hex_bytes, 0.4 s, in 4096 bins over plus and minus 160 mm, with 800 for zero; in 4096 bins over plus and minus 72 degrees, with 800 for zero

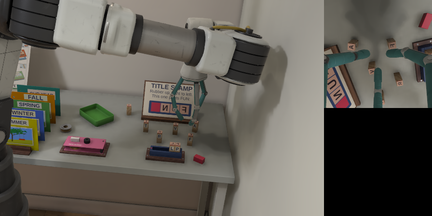R 128 600 1059, 1 100 -2, -74 -1 -68, 34, tips 0 -23 199, 20 12 200, -21 12 199. Base. Camera 1358, 3 47 88, 100 -7 0

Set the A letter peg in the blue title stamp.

75064B8A77FF7F288DCDE800800800800800800800800800800800800
